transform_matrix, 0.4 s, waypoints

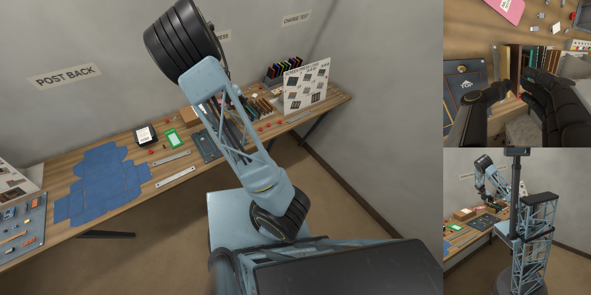R 732 -19 146, 17 -47 -86, 30 -81 50, 19, tips 0 -22 176, 30 20 178, 0 20 178, -30 19 178. Base. Camera 8 194 823, 52 -7 -85, -14 -99 0
matrix: 0.939 0.296 0.173 0.732 0.343 -0.812 -0.472 -0.019 0.001 0.503 -0.865 0.146; gripper: 0.019; thumb: 0.000 -0.022 0.176; index: 0.030 0.020 0.178; middle: 0.000 0.020 0.178; ring: -0.030 0.019 0.178
base: 0.000 0.000 0.000

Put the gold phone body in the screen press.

matrix: 0.936 0.299 0.185 0.729 0.352 -0.809 -0.471 -0.027 0.009 0.506 -0.863 0.069; ring: -0.030 0.020 0.178
